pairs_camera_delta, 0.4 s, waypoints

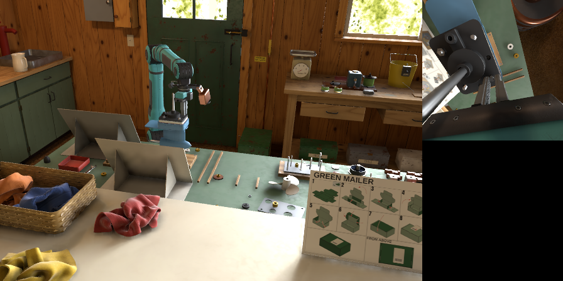R -144 -149 1977, -2 91 41, 37 -38 85, 12. Base. Camera 967, 2 -91 -41

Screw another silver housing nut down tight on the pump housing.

position x=+0 y=+0 z=+2 rotation rx=+0.3 ry=-9.6 rz=-4.3 grip=+1 | base forward=+0 left=+0 turn_left=+0.0
